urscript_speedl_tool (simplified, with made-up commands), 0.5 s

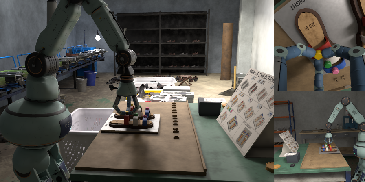R -46 359 1188, 0 100 0, 91 0 41, 13, tips 0 -17 131, 12 7 131, -12 6 131. Base. Camera 1299, 0 21 98, 100 1 0

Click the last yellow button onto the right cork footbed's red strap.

speedl(in_tool([0.010, -0.008, -0.101, 0.00, 0.00, 0.00]), a=5)
rq_move(148)
set_thumb([0.000, -0.040, 0.018])
set_index([0.041, 0.025, 0.016])
set_middle([-0.041, 0.027, 0.016])
set_base([0.000, 0.000, 0.000])
